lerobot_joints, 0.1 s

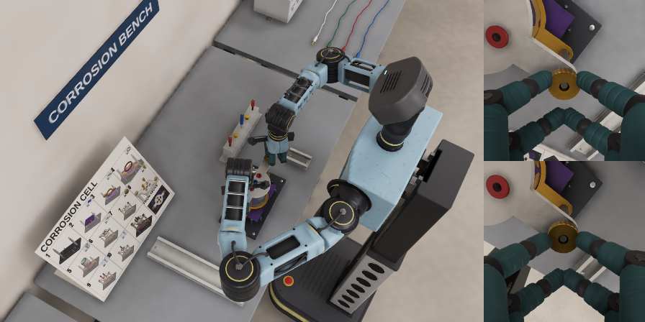R joints 71 15 -80 110 74 -101 139, 348 20 1014, 0 0 -100, 68 -73 0, 19, tips 18 -18 130, 19 17 131, -19 4 126, -19 -5 126. L joints 97 70 -105 132 -94 82 -168, 355 231 1012, 0 0 -100, -64 77 0, 17, tips 19 17 130, 19 -17 130, -19 -5 126, -19 5 126. Torso joints 782. Base. Camera 49 750 2329, 25 -43 -87, -84 -54 3
{"right_j1.pos": 71.0, "right_j2.pos": 15.1, "right_j3.pos": -79.8, "right_j4.pos": 109.9, "right_j5.pos": 74.3, "right_j6.pos": -100.7, "right_j7.pos": 138.7, "right_grip.pos": 17, "right_thumb_x.pos": 18.2, "right_thumb_y.pos": -17.9, "right_thumb_z.pos": 129.9, "right_index_x.pos": 18.6, "right_index_y.pos": 16.8, "right_index_z.pos": 130.8, "right_middle_x.pos": -18.6, "right_middle_y.pos": 4.1, "right_middle_z.pos": 125.8, "right_ring_x.pos": -18.6, "right_ring_y.pos": -5.2, "right_ring_z.pos": 126.0, "left_j1.pos": 96.7, "left_j2.pos": 70.0, "left_j3.pos": -104.8, "left_j4.pos": 132.4, "left_j5.pos": -94.0, "left_j6.pos": 82.2, "left_j7.pos": -167.5, "left_grip.pos": 16, "left_thumb_x.pos": 18.6, "left_thumb_y.pos": 16.6, "left_thumb_z.pos": 129.9, "left_index_x.pos": 18.6, "left_index_y.pos": -17.0, "left_index_z.pos": 130.2, "left_middle_x.pos": -18.6, "left_middle_y.pos": -4.7, "left_middle_z.pos": 126.0, "left_ring_x.pos": -18.6, "left_ring_y.pos": 4.6, "left_ring_z.pos": 125.8, "t1.pos": 781.8, "forward.pos": 0.0, "left.pos": 0.0, "turn_left.pos": 0.0}

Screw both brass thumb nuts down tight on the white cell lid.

{"right_j1.pos": 70.9, "right_j2.pos": 15.0, "right_j3.pos": -79.7, "right_j4.pos": 109.8, "right_j5.pos": 74.4, "right_j6.pos": -100.7, "right_j7.pos": 139.2, "right_grip.pos": 4, "right_thumb_x.pos": 19.2, "right_thumb_y.pos": 15.0, "right_thumb_z.pos": 111.9, "right_index_x.pos": 15.6, "right_index_y.pos": -29.2, "right_index_z.pos": 93.8, "right_middle_x.pos": -18.6, "right_middle_y.pos": -27.0, "right_middle_z.pos": 100.6, "right_ring_x.pos": -18.6, "right_ring_y.pos": 26.3, "right_ring_z.pos": 100.8, "left_j1.pos": 96.6, "left_j2.pos": 70.1, "left_j3.pos": -104.8, "left_j4.pos": 132.6, "left_j5.pos": -94.3, "left_j6.pos": 82.2, "left_j7.pos": -167.4, "left_grip.pos": 1, "left_thumb_x.pos": 18.2, "left_thumb_y.pos": -14.3, "left_thumb_z.pos": 112.9, "left_index_x.pos": 19.6, "left_index_y.pos": 28.3, "left_index_z.pos": 93.7, "left_middle_x.pos": -18.6, "left_middle_y.pos": 26.3, "left_middle_z.pos": 100.9, "left_ring_x.pos": -18.6, "left_ring_y.pos": -26.4, "left_ring_z.pos": 100.8, "t1.pos": 781.8, "forward.pos": -0.1, "left.pos": 0.1, "turn_left.pos": 0.0}
